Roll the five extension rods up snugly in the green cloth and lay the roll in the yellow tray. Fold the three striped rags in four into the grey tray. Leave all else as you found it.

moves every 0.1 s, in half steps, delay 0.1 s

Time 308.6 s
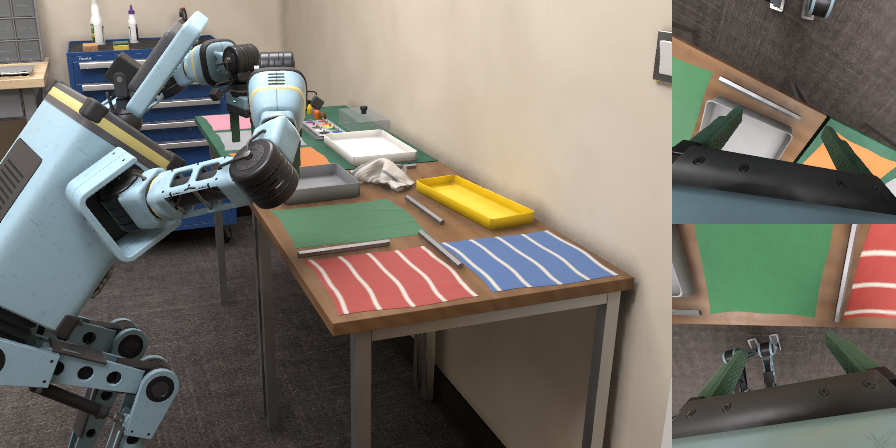C520 R468613651500600501551500414110e465594583 L442619734500600500448500586110e385581783

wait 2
R500502500 L500502500
Re498494497 Le498496501
Re496490495 Le498490501
Re495486494 Le498488501
Re495486494 Le498488501
Re494484492 Le497486502
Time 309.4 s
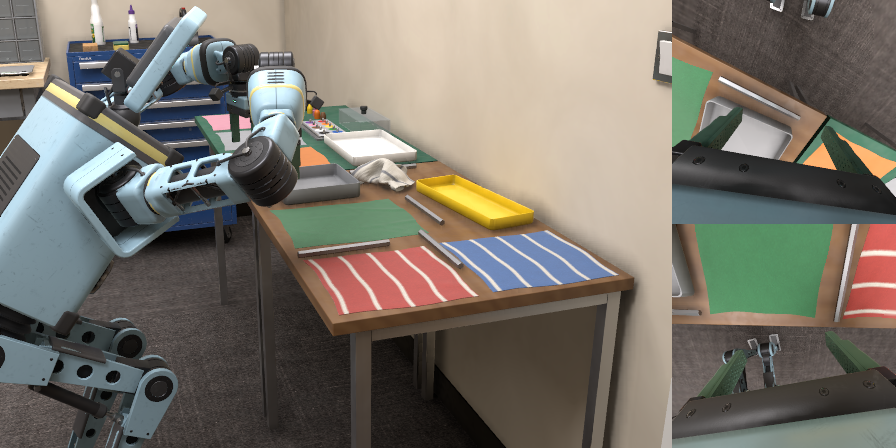C520 R468613651500600500551500414110e464592582 L441619734500600500449500586110e384579783

Re493480491 Le496482501
R500502500e493478491 L500502500e496480501
Re493478491 Le497480502
Re493474491 Le496478501
Re493476491 Le497480500
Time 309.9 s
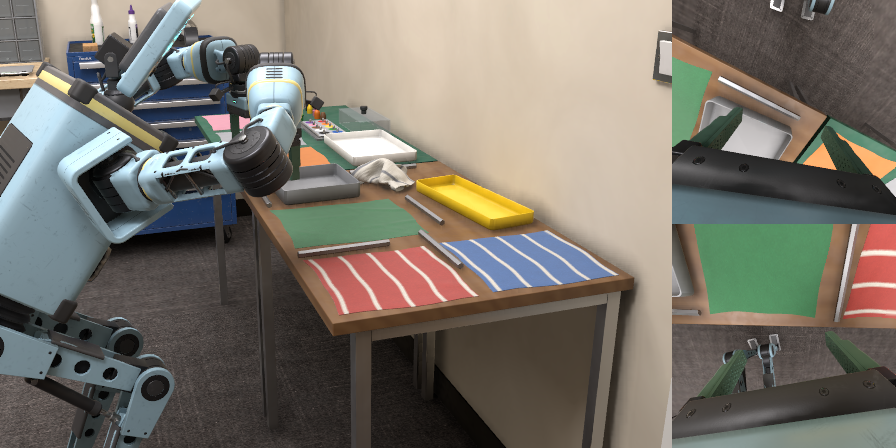C520 R468613651500600500551500414110e462585579 L441620734500600500448500586110e383574783

Re494480492 Le498484501
Re494478492 Le498482501
Re494476492 Le497478500
Re494476492 Le497478500
Re495476494 Le499480498
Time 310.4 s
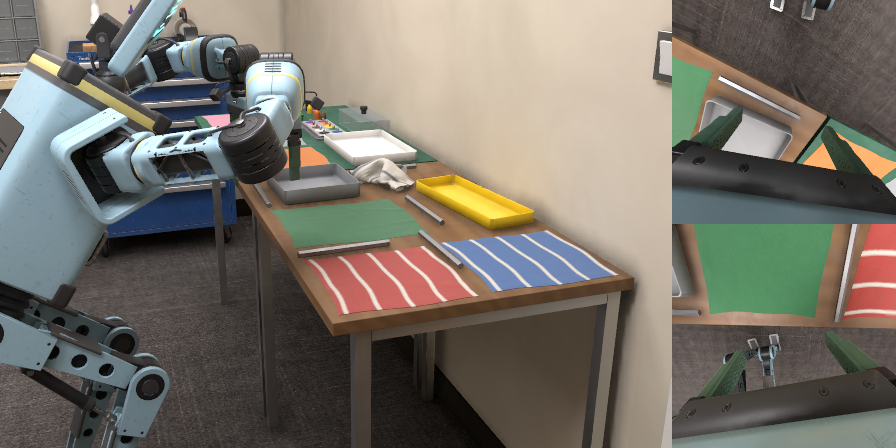C520 R469613651500600500551500414110e461579577 L441620734499600500448500586110e382568783

Re495476494 Le500480500
R499500498e495474494 Le499480498
Re495474494 Le499480498
Re495476494 Le499480498
Re496476495 Le499482498
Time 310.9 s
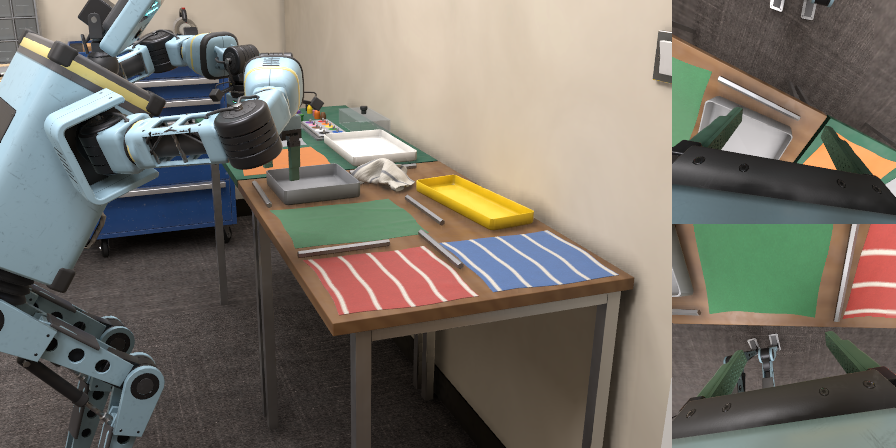C520 R468613651500600500551500414110e460573576 L441620734499600500449500586110e382563783

Re498478497 Le499484498
Re498478497 L502498499e500484497
Re498478497 Le500482497
Re498476497 Le499480498
Re496470498 Le499476498
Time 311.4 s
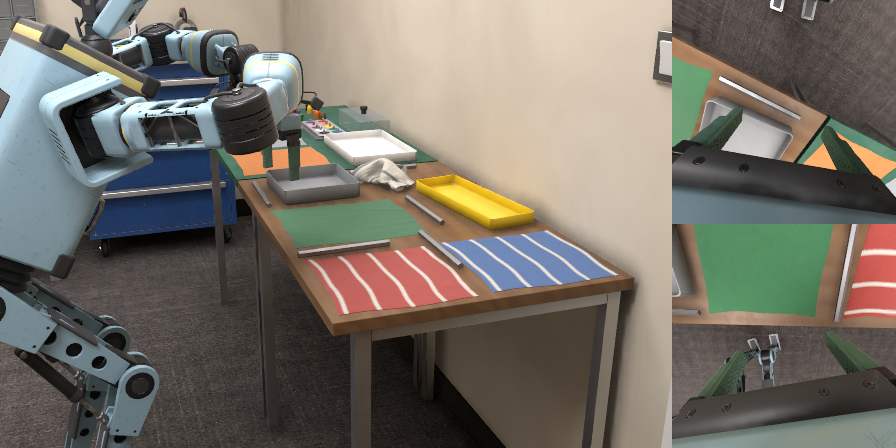C520 R469613651500600500551500414110e459566575 L442620734499600500449500586110e382558782

R498498501e496472498 Le499478498
Re497480500 L500500500e500484497
Re499486498 Le499490498
Re499490498 L500496500e498492501
Le500490497
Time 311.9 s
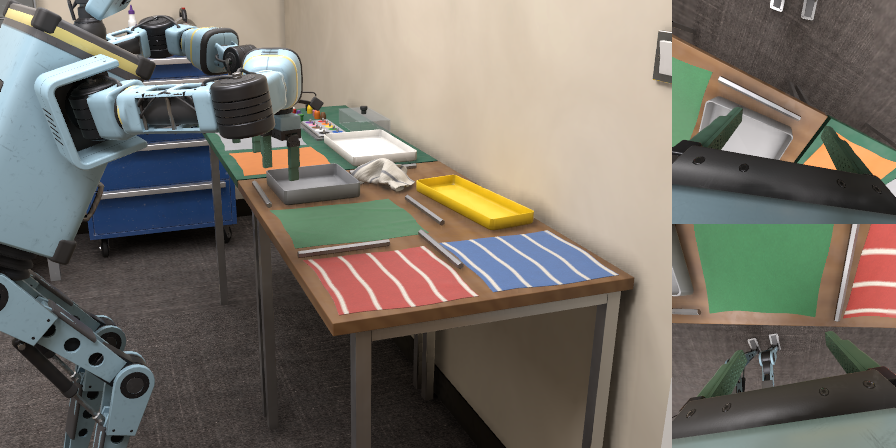C520 R468613651501600500551500414110e458561575 L441620734499600500449500586110e382554782

hold
hold
hold
hold
hold
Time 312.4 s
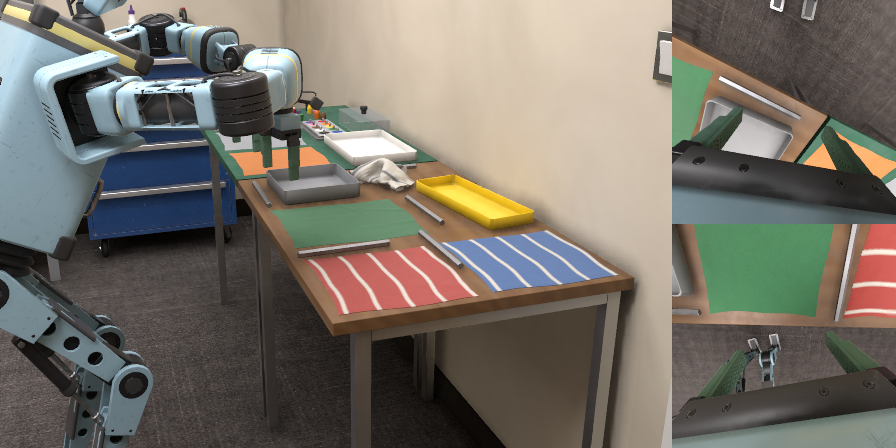C520 R468613651501600500551500414110e458561575 L442620734499600500449500586110e382554781

R506502495500500500497 L502502499500494500497
R513508490500502500500 L503506498500486500490
R519514485500504500493 L505510496500478500500
R525518483500506500484 L506512495500474500491
R530522479500506500500 L508516494500468500500
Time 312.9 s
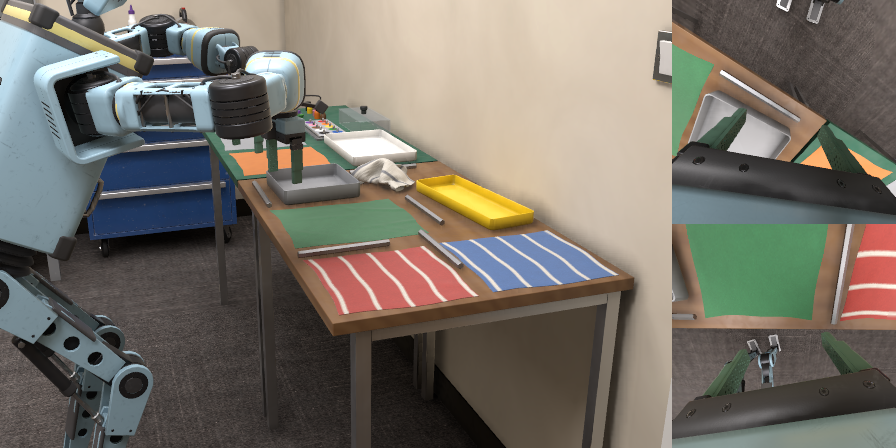C520 R472615649500600500549500413091e457563573 L442621733499600500437500577091e383554781

R533524477500506500492 L508518491500464500492
R534524476500506500500 L510518490500464500500
R534524476500506500491e492502486 L509518493500464500491
R534526476500506500500 L509518493500462500500
R534524476500508500492 L509518493499462498492
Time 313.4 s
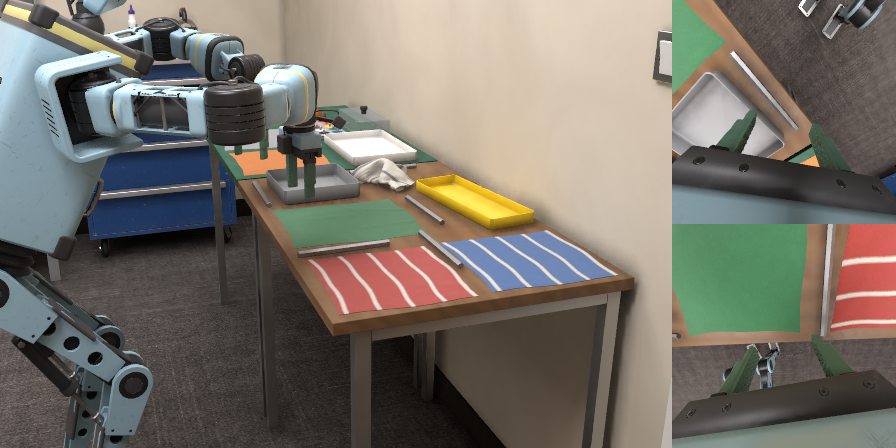C520 R481622642500600500544500410074e455564570 L445626731499600500414499552074e386556778

R534526476500508500500 L508518491499464498500
R533524477502506499491 L508518491500464500491
R533524477500506500500 L508518491500462500500
R534524476500506500492 L508518491500462500492
R534524476499506498500 L509518493500464500500
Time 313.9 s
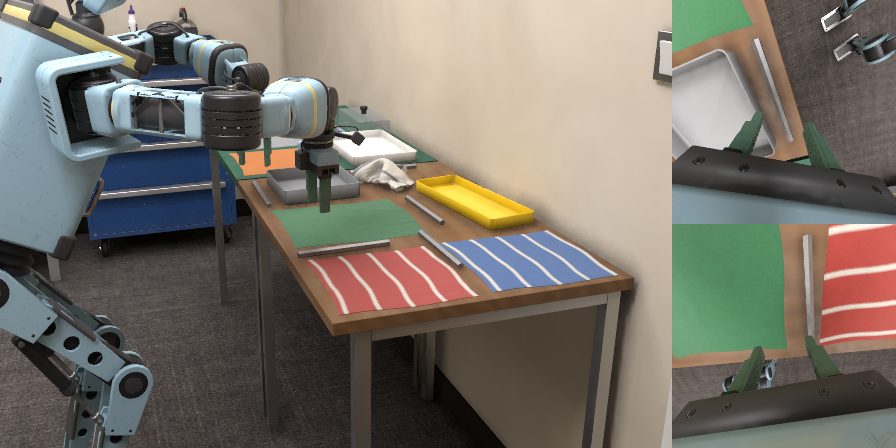C520 R491629636500600501538501408049e454567568 L447631728500600500402500519049e388559775

R534526476499506498491 L509518493500464500491
R533524477500508500500 L509518493500464500500
R533524477500508500493 L508518491500464500493
R531522478500506500500 L508516494502466499500e507502489
R528520481500504500497 L508514494502470499497e505500491
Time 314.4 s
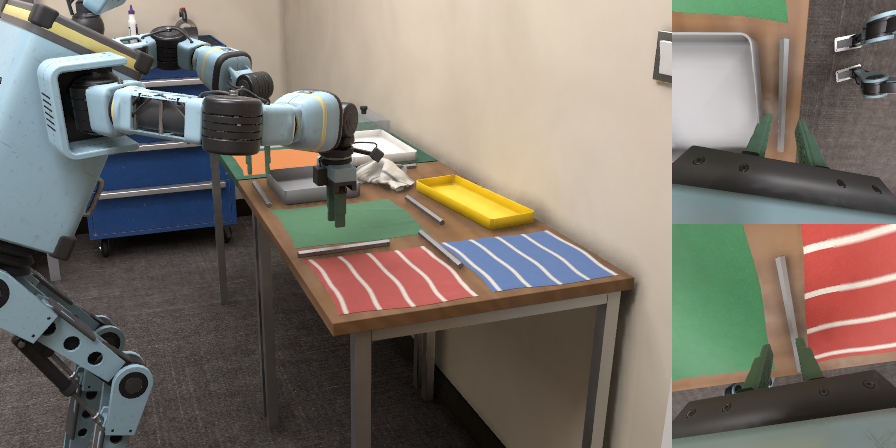C520 R499636629500600500532500405033e454569568 L449636727500600500401500486033e391561772

R522516486500504500500 L506510495500476500500e507498489
R514512489 L502508496500484500500e503502495
R508504494 L502504499500492500500
hold
R500500500
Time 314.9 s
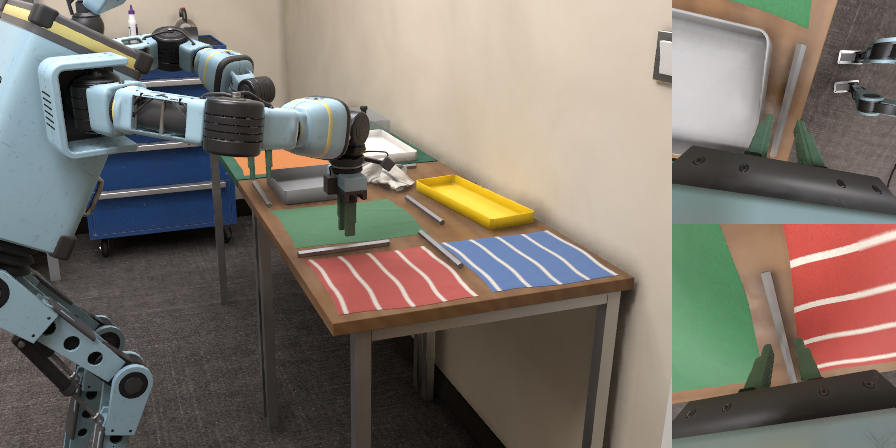C520 R503638627499600500530500405030e455569569 L450638726500600500404500473030e392562771

hold
R500506500500502500497 L500504500499500498497
R500534503500502497500 L502532499
R498560504 L502560499
R498548501 L499548498
R500518500 L500516500
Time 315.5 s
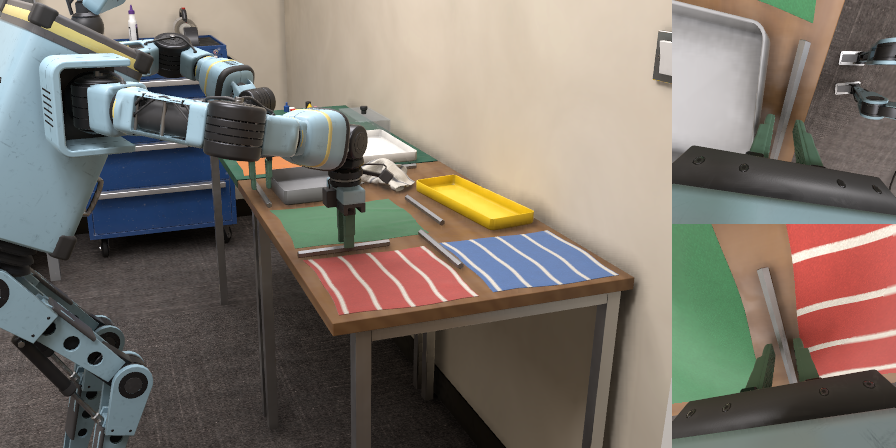C520 R503647627500600500530500404027e455572570 L450647725500600500404500473027e392567770

hold
hold
L500500500
hold
hold
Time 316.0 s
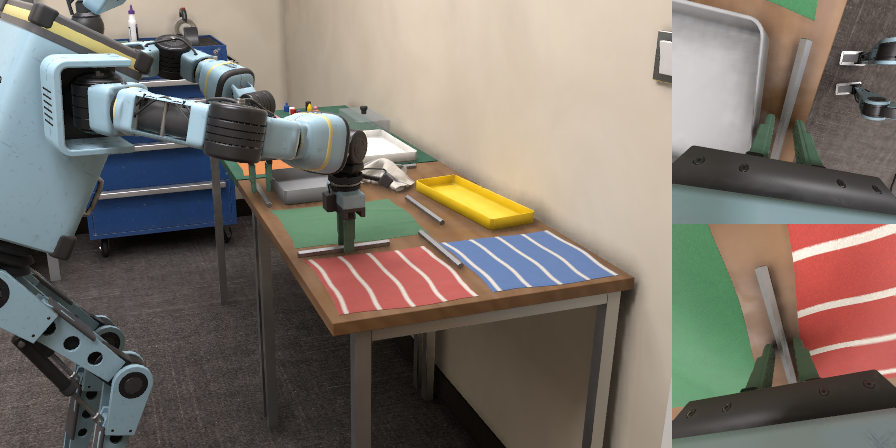C520 R503647627501600500530500404027e455572570 L450647725500600500404500473027e392567771

hold
L500500500
R500502500 L500502500
R500504500 L500504500
R500506500 L500506500
R501506502 L500506500
R501506502 L500506500
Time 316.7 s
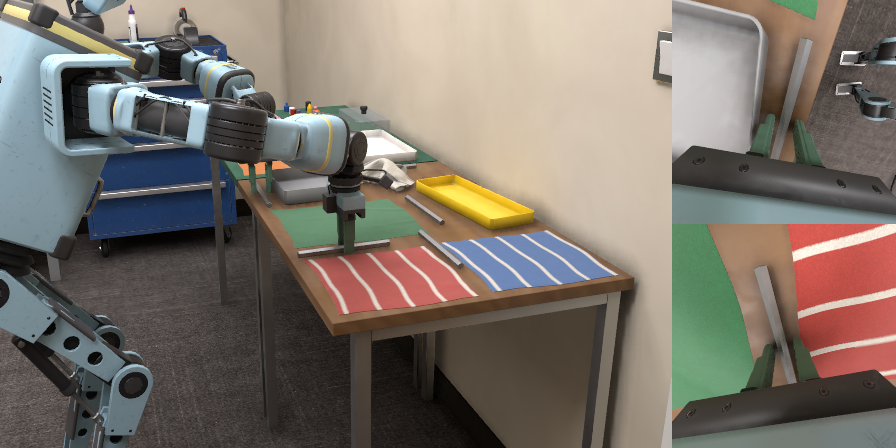C520 R503648627501600500530500404027e455572570 L450648725500600500404500473027e392568770

R500506500 L500506500
R500506500498500501500 L500508500
R500500500500500500500 L500500500
hold
hold
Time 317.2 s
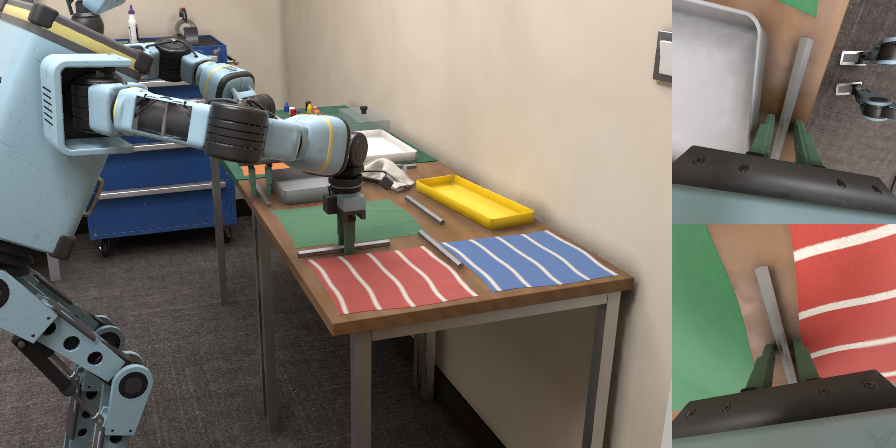C520 R503649628501600500530500404027e455573570 L450649725500600500404500473027e392568770

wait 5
L500502500
L500504500
L501506502503502500500
L501506502
L500506500
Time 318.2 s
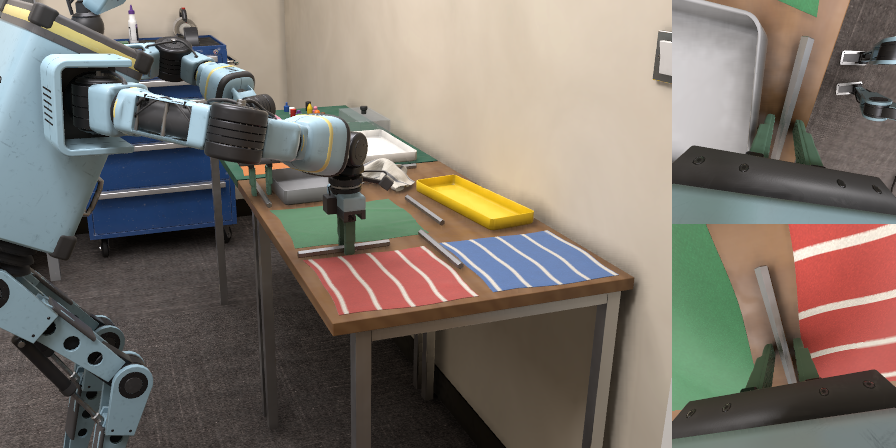C520 R503649628501600500530500404027e455573570 L450649726500600501404500473027e393568770

L500506500
hold
L500500500
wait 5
R500498500 L500498500
R500498500500500500494 L500498500500500500494
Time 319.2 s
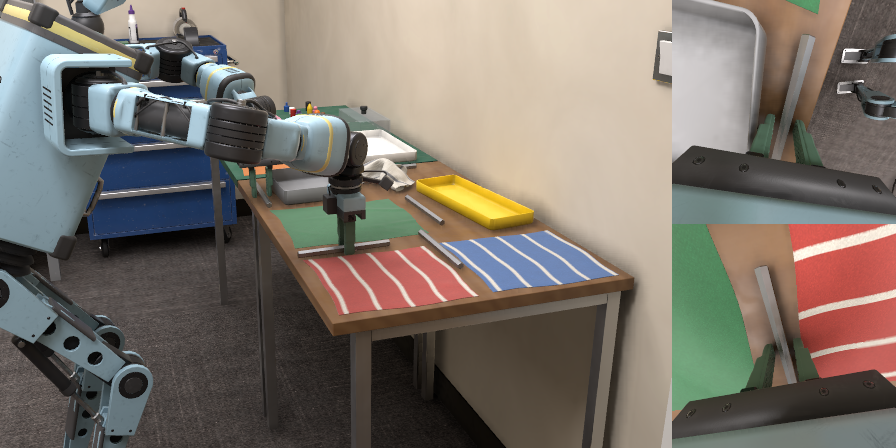C520 R503648628501600500530500405027e455573570 L450650726500600501404500474027e393569770

R500498500
R500500500500500500494
R500500500500500500494
hold
R500500500500500500495 L500500500500500500494
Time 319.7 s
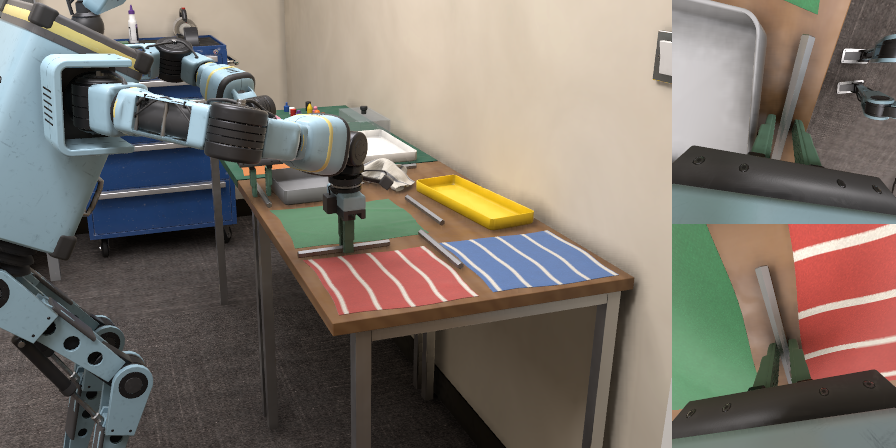C520 R503648628501600500530500404015e455573570 L450650726500600501404500474021e393569770

L500500500500500500494
R500500500500500500495 L500500500500500500494
L500500500500500500495
hold
L500500500500500500495
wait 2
R500486500 L500484500
R500472500 L500464500
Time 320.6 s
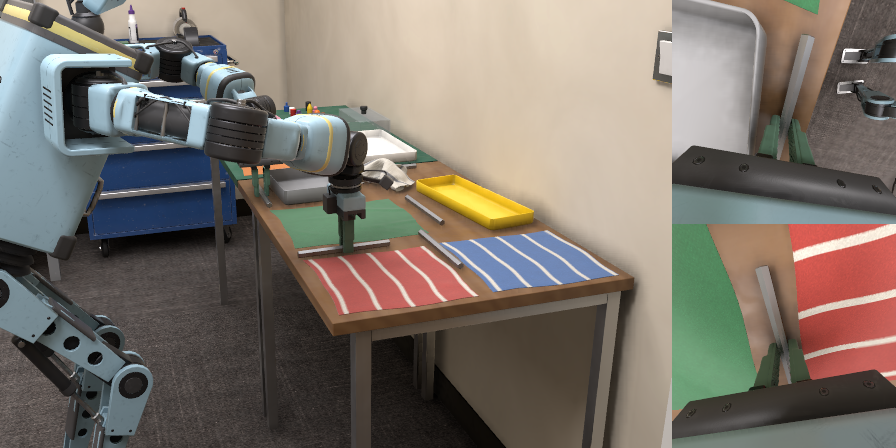C520 R503648627501600500530500404014e455572570 L450650726500600501404500474014e393568770

R501454502 L500442500
R498446501 L500432500
R492440503 L507428492
R487444505 L516434485
R485456510 L520448480
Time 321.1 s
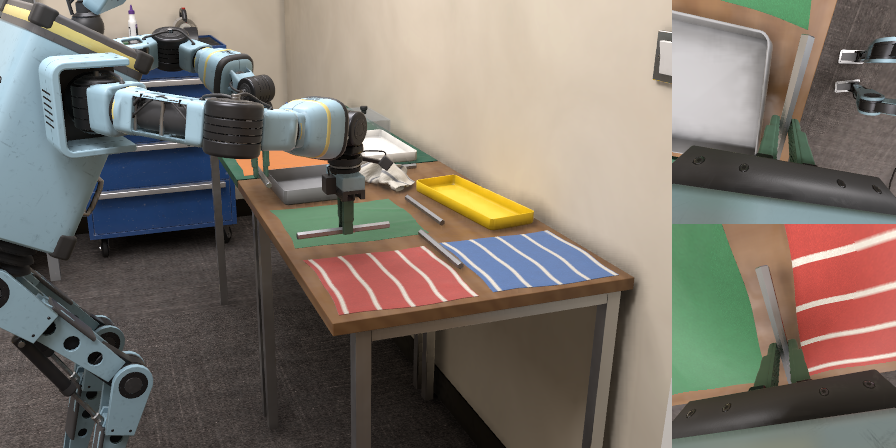C520 R502635628501600500530500405014e454569568 L451634725500600501404500473014e392559770

R486470508 L516464482
R491486505 L510480490
R497494502 L505494496
hold
hold
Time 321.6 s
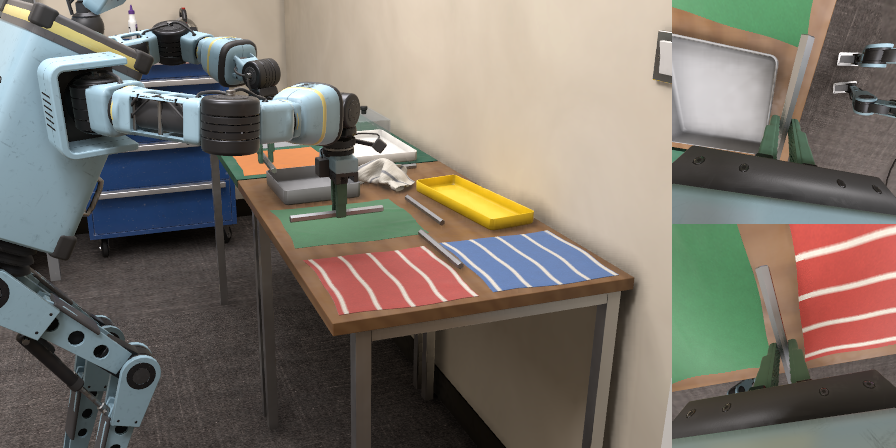C520 R499629630501600500530500404014e454568567 L454627722500600501404500473014e394557767

hold
hold
B504497497
B511491493
B519484487
B525478482
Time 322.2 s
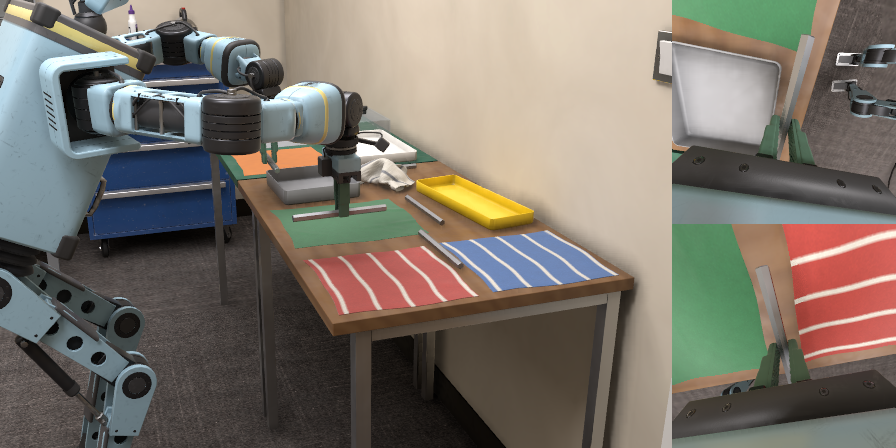C520 R503629626501600500528500404014e457568564 L460627719501600501403501475014e401557765

B531473478
B536469475
B540466472
B542464471
B543464470
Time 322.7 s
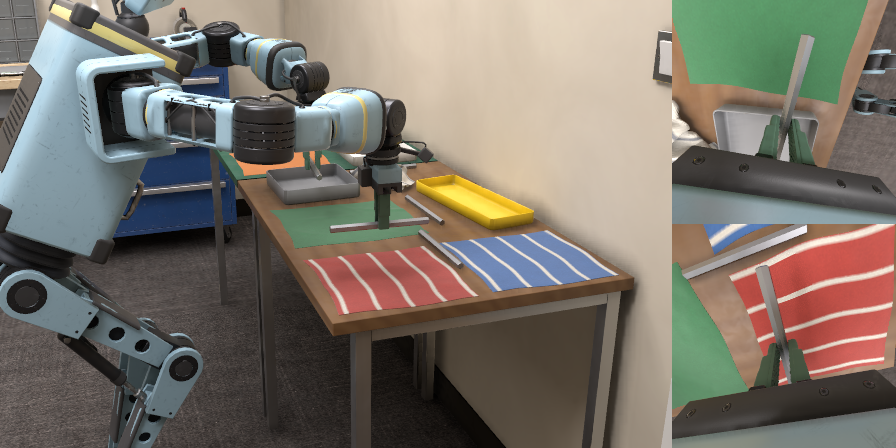C520 R525629605501600500518500402014e472568548 L491627702500600501401500485014e436557754

B542464470
B540465471
B537468474
B532473478
B526478482
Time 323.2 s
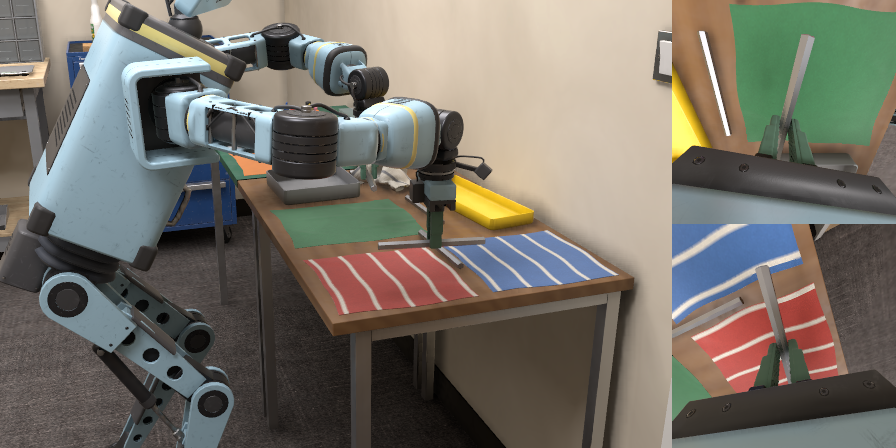C520 R545630581501600500508500400014e487568530 L521627681500600501400500495014e471557738

B520484486
B512490491
B505496496
hold
hold
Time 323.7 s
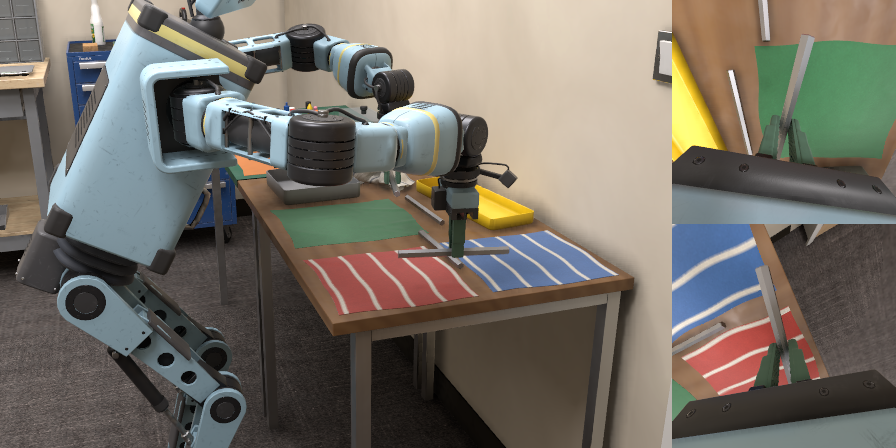C520 R550630574501600500505500400014e491568525 L529627674500600501400500498014e481558733

hold
hold
hold
hold
hold
R497500505500506500500 L496502501500498500500
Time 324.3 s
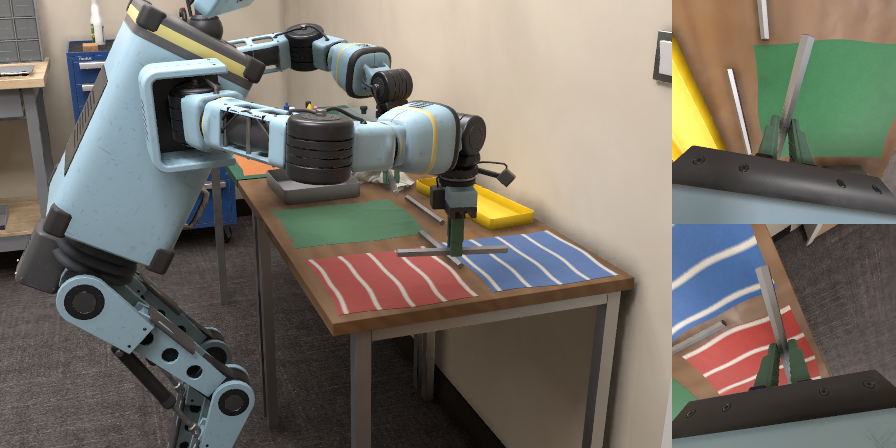C520 R550629574501600500506500400014e491568525 L529627675500600501400500498014e481557733

R493500511500514500500 L493504501
R488500517500522500500 L490508503500496500500
R484498522500528500500 L485512504500494500500
R484498528500532500500 L482514504500492500500
R482500529500536500500 L481514502500492500500
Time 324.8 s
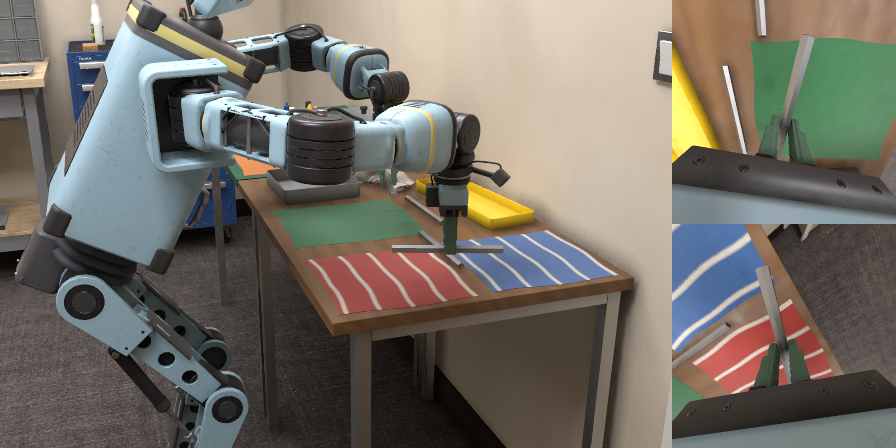C520 R547629578501600500487500401014e491568525 L526629675500600501400500494014e480558735

R481500530500538500500 L481516502498492501500
R481500530501538502500 L482516504498492501500
R481500530501538502500 L484516505500492500500
R479500532500538500500 L484518502500492500500
R481498530500538500500 L486520501500492500500
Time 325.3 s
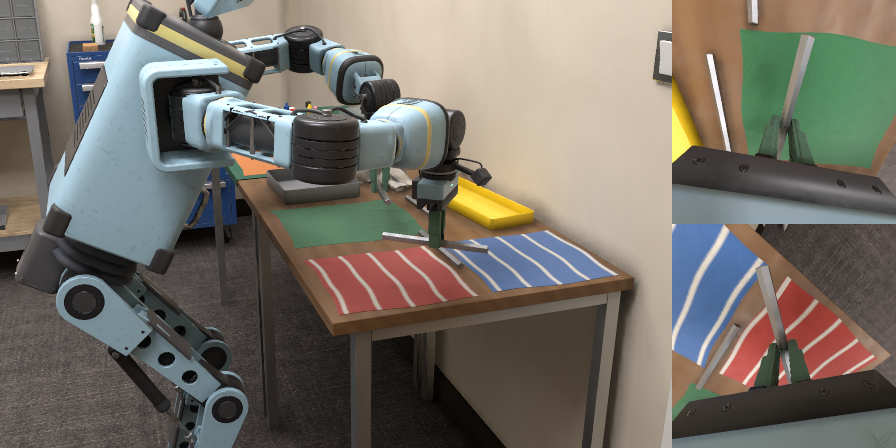C520 R542630586500600500454500411014e493569527 L521634676500600500401500486014e480560738

R481498530500538500500 L487520503500492500500
R481500530500538500500e511496511 L487518503500492500500
R481500530500538500500e513496513 L488518501500492500500
R481500530501538502500e513498513 L491520502500492500500
R479500529501538502500e511498511 L491522502500492500500
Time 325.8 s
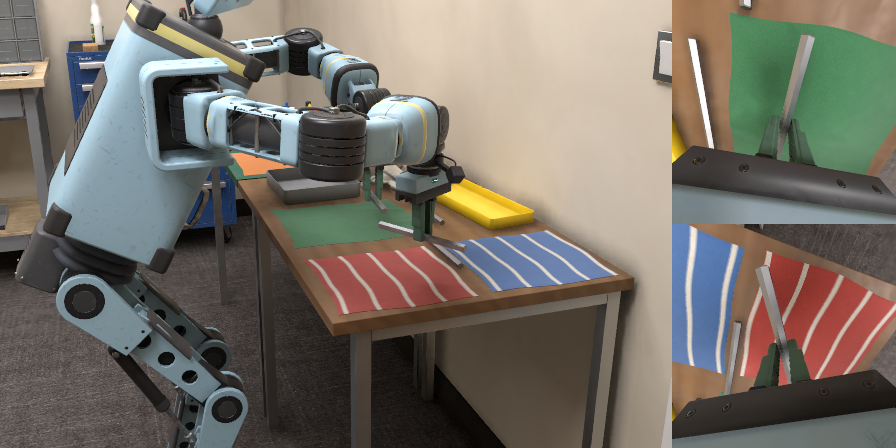C520 R537629595500600500426500433014e496568530 L518639676500600500402500479014e479562739

R481498530500538500500 L491520502500492500500
R481498530500536500500 L491520502500494500500
R482500529500534500500 L494520502500494500500
R484500525500530500500 L496518501
R488500520500524500500 L497514500500496500500
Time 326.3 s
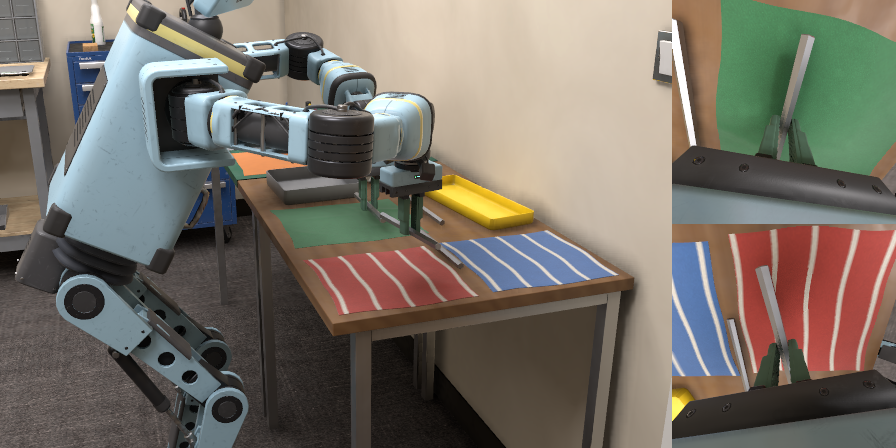C520 R532629602500600500408500461014e499568533 L516645677500600500404500473014e479565740

R490500513500518500500 L497510500
R495500507500510500500 L497506500500498500500
hold
hold
hold
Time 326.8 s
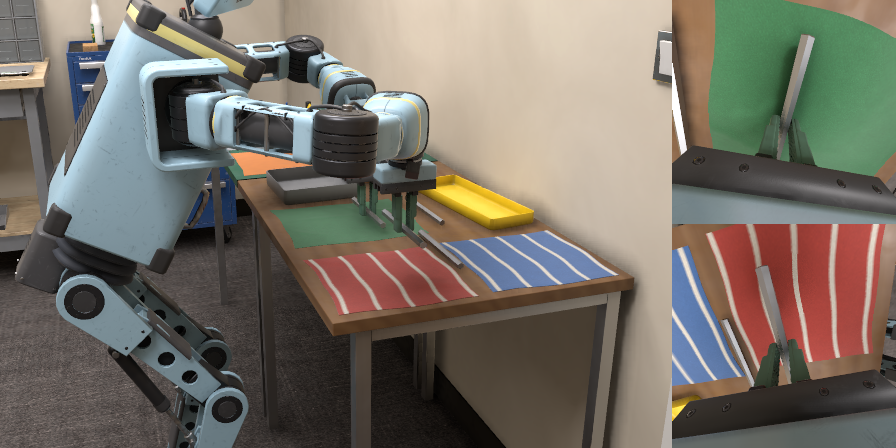C520 R530630605500600500404500471014e500569534 L516647677500600500404500471014e479565740

hold
L500502500
L500504500
L500506500
L500506500
L500508500
L497508500
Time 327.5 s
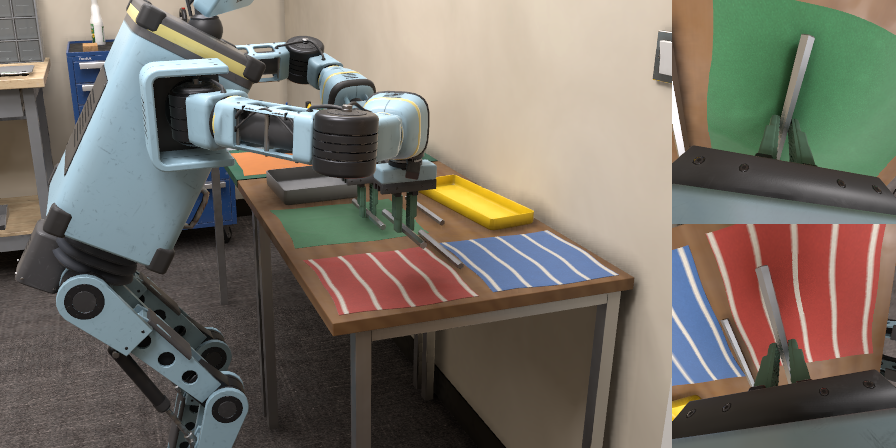C520 R530630605500600500404500471014e500569534 L516648677500600500404500471014e480566739

L497508500
L500508500
L500508500
L500506500497500500500
L500500500500500500500
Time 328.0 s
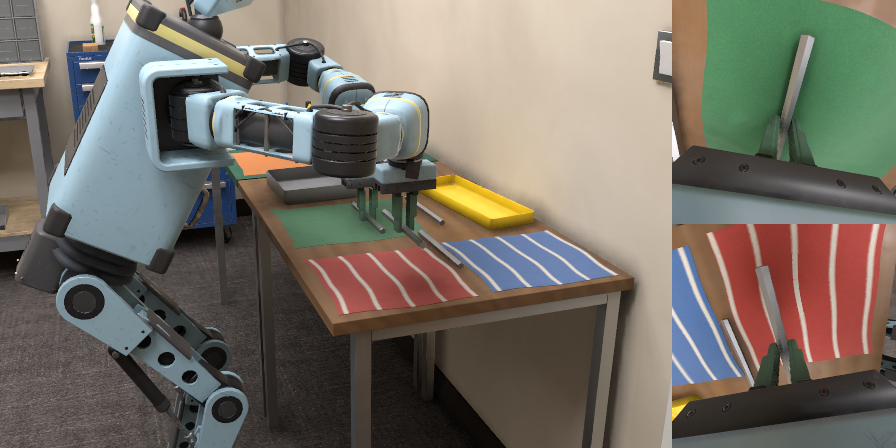C520 R530629605500600500404500471014e500569534 L515650677500600500404500471014e479567739

L500500500500500500500
L500500500
hold
hold
hold
L500500500500500500510
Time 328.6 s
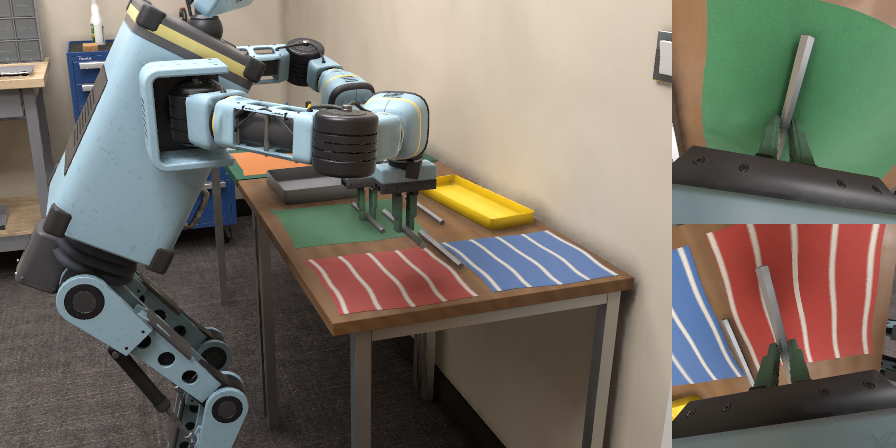C520 R530630605500600500404500471014e500569534 L515650677500600500404500471014e479567740

hold
hold
hold
hold
hold
R498500507 L500482500
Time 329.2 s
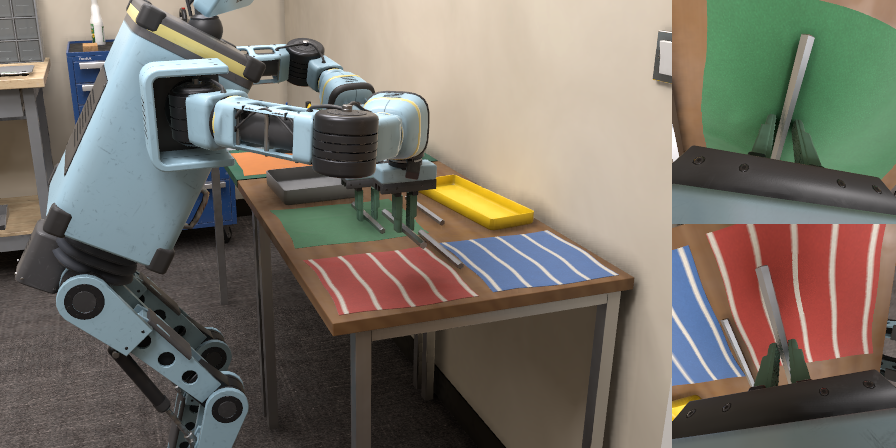C520 R530630605500600500404500471014e500569534 L515650677500600500404500471024e479567740

R494500515 L500464500
R491500525 L500450503
R490500533 L498448507500496500500
R490500539 L499450521500484500500
R488500543 L500456538498474501500
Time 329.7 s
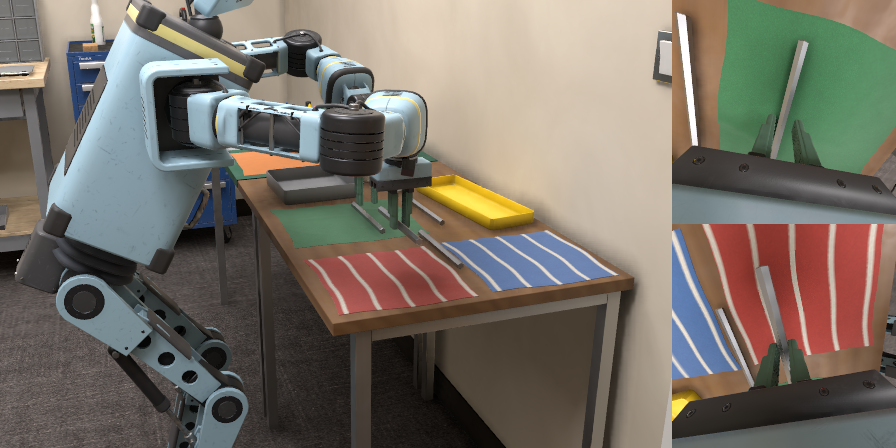C520 R528630612500600500404500471014e504569539 L515638679500600500406500466024e478561743

R486498544 L501462560498470501500
R487498545 L501466578500468500500
R487500545 L502470593501468502500e461474561
R486502544 L504476599501470502500
R486502544 L507480599500470500500
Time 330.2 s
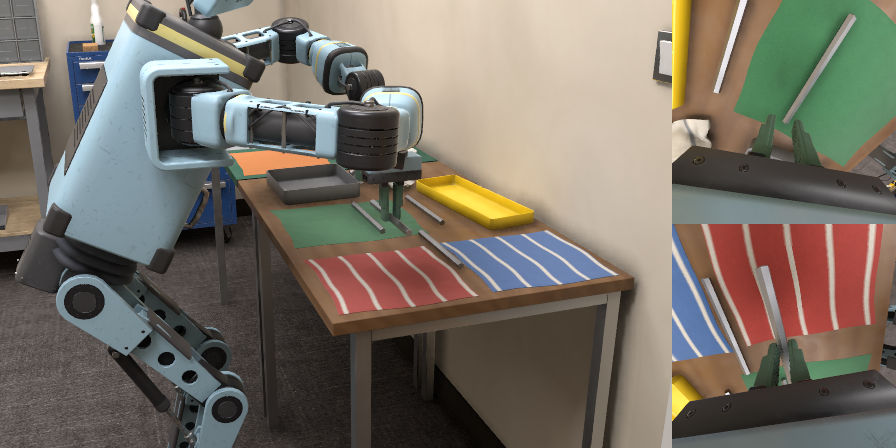C520 R524630624500600500404500471014e510570548 L516629700500600500419500441024e468554758

R488502543 L506488595500470500500
R487500545e521494540 L507492586500470500500
R487502545 L508498578500468500500
R486502544 L509500569500468500500
R486504544 L512500564500470500503
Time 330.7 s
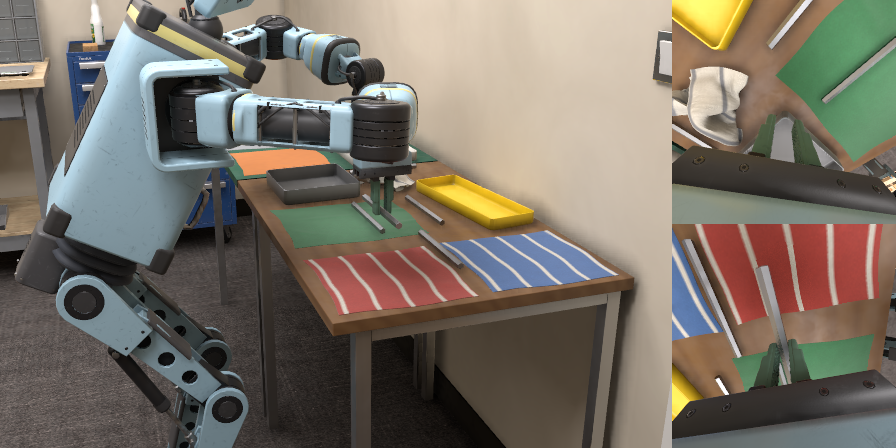C520 R521630636500600500404500471014e515569559 L517627722500600499439499420024e458555770

R486504544 L514500563501470502500e482498516
R487504545 L514502563501470502500e481496515
R487506545 L514502560500468500500
R486508544 L514504560500468500500
R488504543 L517498560502470499500
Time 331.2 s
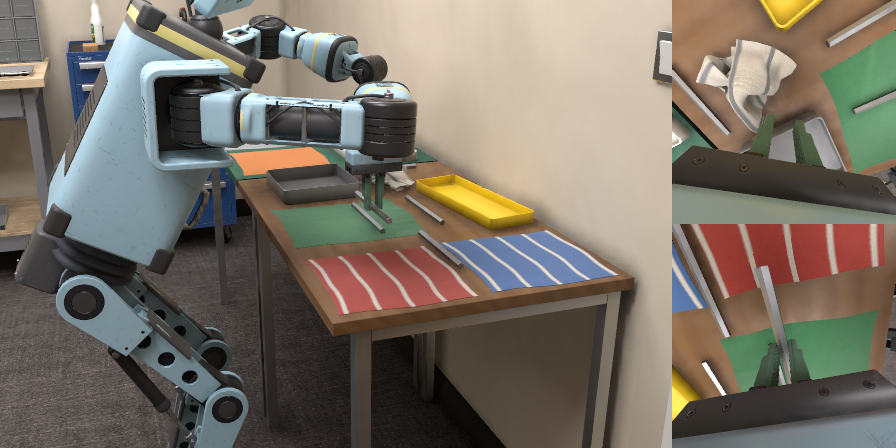C520 R517632648500600500404500471014e519571571 L521627739500600499465499406027e454556774

R488506543 L516502559500470500500
R488506543 L516504556500470500503
R486508541 L516504556500470500500
R486508541 L516504556500468500500
R488510540 L516504556500468500500
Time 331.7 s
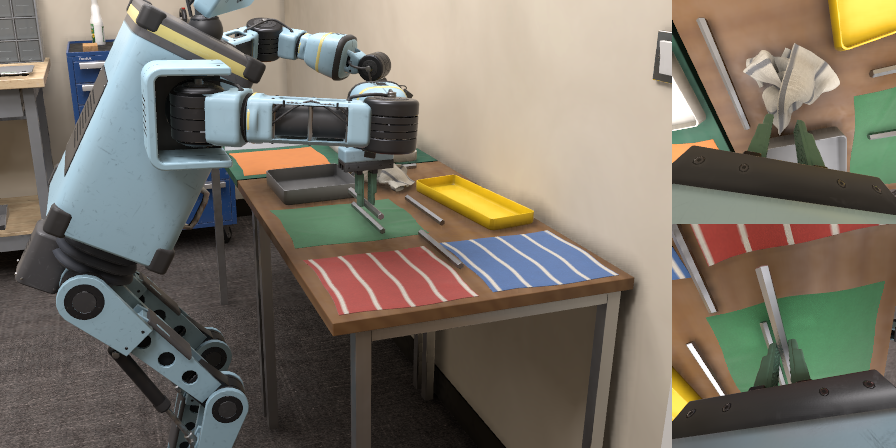C520 R513634659500600500404500471014e521573583 L525628754500600499493499400030e452558776

R490512539 L518504555502470499500
R490514539 L517506558502470499500
R490518539e499504541 L517508558500470500500
R488524537 L516512556500472500503
R490526533 L515528552500476500500
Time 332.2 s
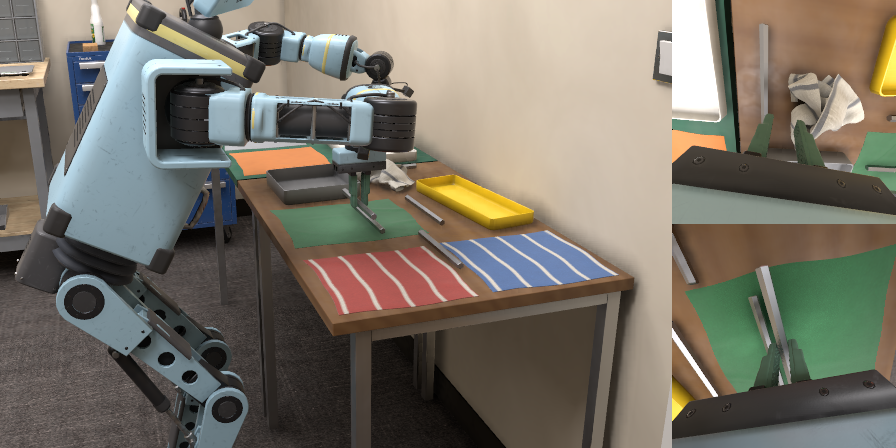C520 R510638669500600500404500471014e521575594 L529630770500600499521499402033e453560775

R491526527 L513546546500480500500
R494518522 L511544537502486499500
R495512517 L508534527502490499500
R496506508 L504518512
hold
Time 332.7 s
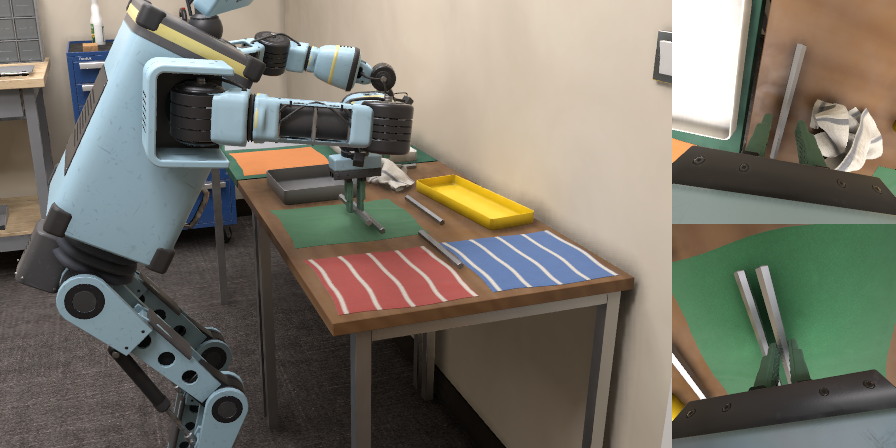C520 R509643675500600500404500471014e520578599 L531640778500600500533499405033e456566773

L500500500
hold
R500502500 L500506500500500500495
R503512500 L498532497
R504522502 L496554495501500502500
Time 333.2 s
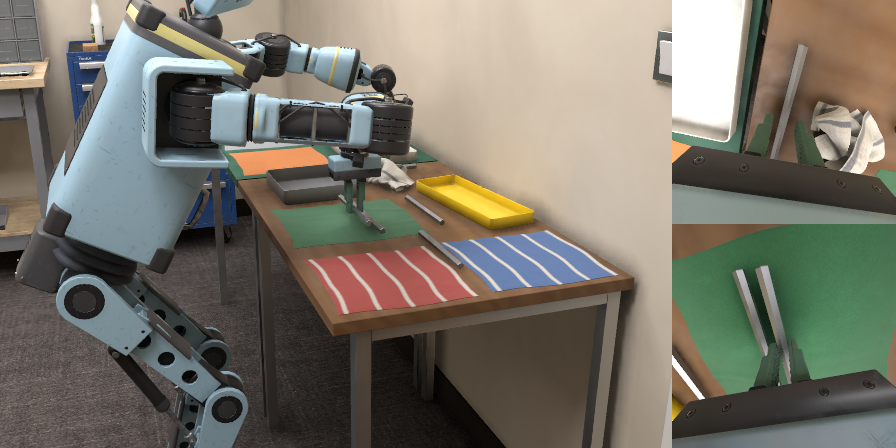C520 R509644675500600500404500471014e520578599 L531642778501600500532500405028e456568773

R504518502 L498542497
L500516497
hold
hold
hold
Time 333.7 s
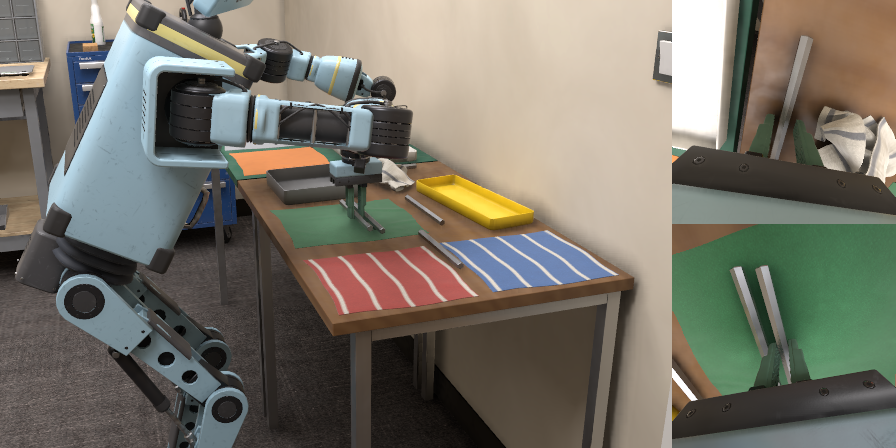C520 R509647675500600500404500471014e520580599 L531648777500600500532500405028e457571772

hold
R500500500
R500502500 L500502500
R500504500 L500504500
R500506500 L500506500
R500506500 L500506500
R500506500 L500506500
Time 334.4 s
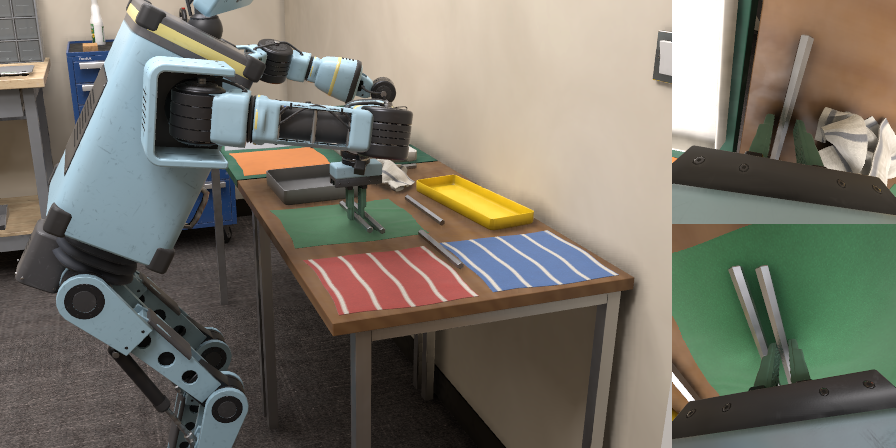C520 R510648675500600500404500471014e519580599 L531649777500600500532500405028e457571772

R500504500 L500504500
R500504500 L500504500
R500500500 L500500500
hold
hold
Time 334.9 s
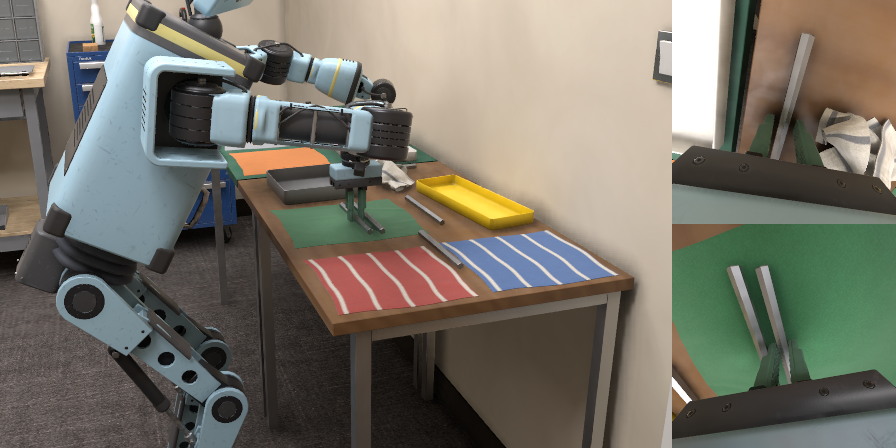C520 R510648675500600500404500471014e519581600 L531649777500600500532500405028e457571772

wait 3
R500500500500500500510
R500500500500502500505 L500502500500500500494
hold
L500502500500500500494
L500500500500500500494
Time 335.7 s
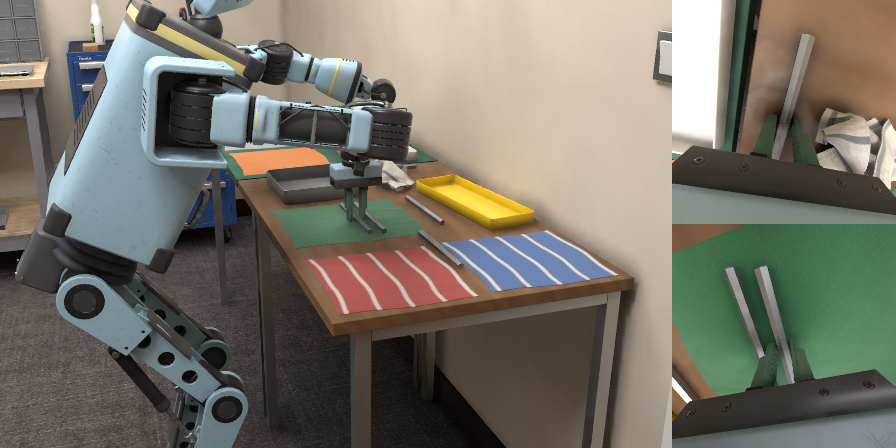C520 R510648675500600500404500472019e519581600 L531650777500600500532500405020e457572772

L500500500500500500494
L500500500500500500494
hold
hold
L500500500500500500495
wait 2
R500492500 L500484500
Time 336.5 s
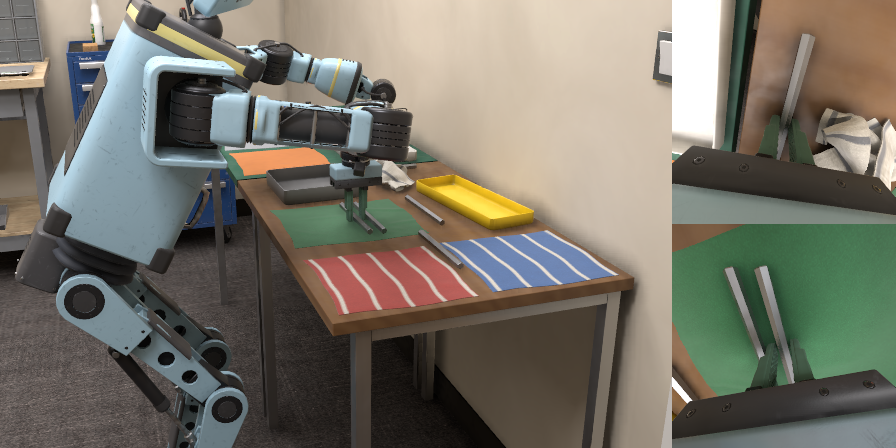C520 R510648675500600500404500472019e519581599 L531650777500600500532500405014e458572772

R500482500 L500466500
R500470500 L499446498500502500500
R499464498 L496436495500504500500
R502466499 L487420480499510498500
R502472499500500500503 L476420463497518500500
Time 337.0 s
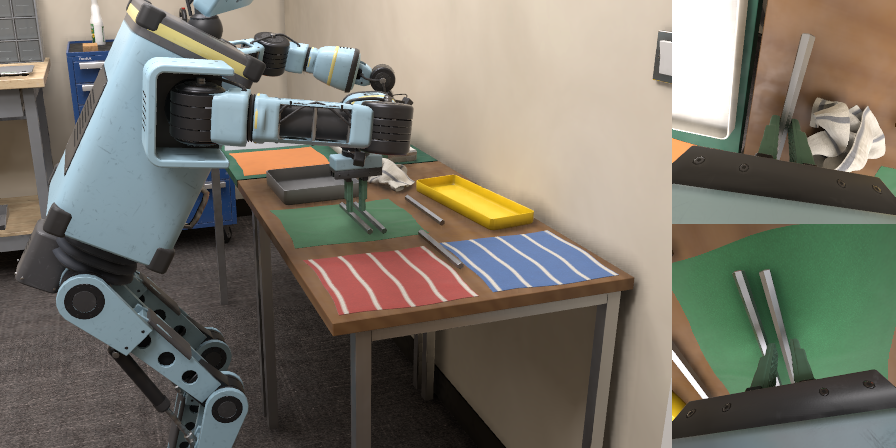C520 R510641675500600500404500472019e520577599 L530635775500600500529500404014e454564775

R505478491 L470442452498524501500
R512482483500500500503 L469472448501526502500
R519484475 L470490449500528500500
R522484467 L472498451500532500500
R526486462 L472500451498532501500
